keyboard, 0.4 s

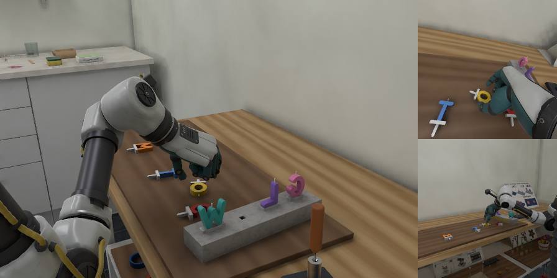R -32 344 718, -1 93 37, 100 -1 5, 29, tips 15 16 124, 15 77 126, 7 43 74, -10 40 66, -22 39 60. Base. Camera 399, -1 35 94, 100 3 0

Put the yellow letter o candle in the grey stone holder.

> d1 f1 s1 x1
